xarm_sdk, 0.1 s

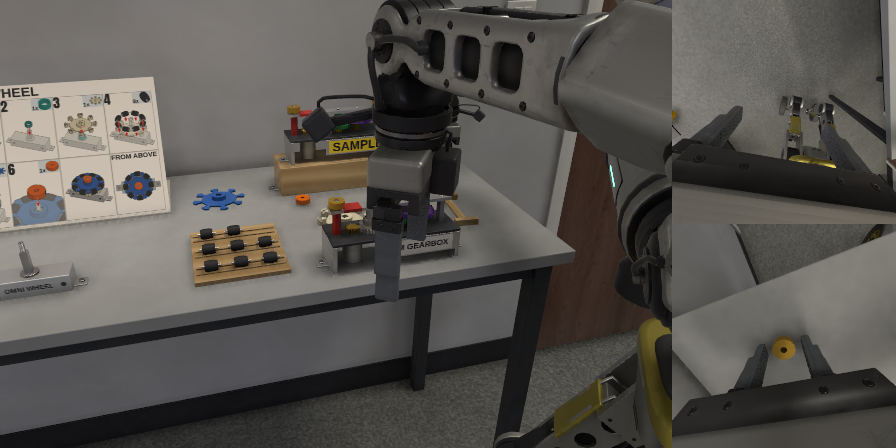R 426 -623 15, 0 0 -100, -49 87 0, 47. L 317 251 257, 0 0 -100, 0 -100 0, 110. Base. Camera 214 725 542, 31 -83 -46, -94 -34 0
right.set_servo_cartesian([425.6, -622.7, 15.4, -179.8, -0.1, -150.5])
right.set_gripper_position(363)
left.set_servo_cartesian([317.3, 250.6, 257.0, -180.0, 0.0, 0.1])
left.set_gripper_position(850)
base.move(0.0, 0.0, 0.0)

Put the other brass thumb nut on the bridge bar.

right.set_servo_cartesian([425.4, -622.7, 14.4, -179.7, -0.1, -150.5])
left.set_servo_cartesian([317.2, 250.7, 257.0, -180.0, 0.0, 0.1])
base.move(0.1, 0.0, 0.0)
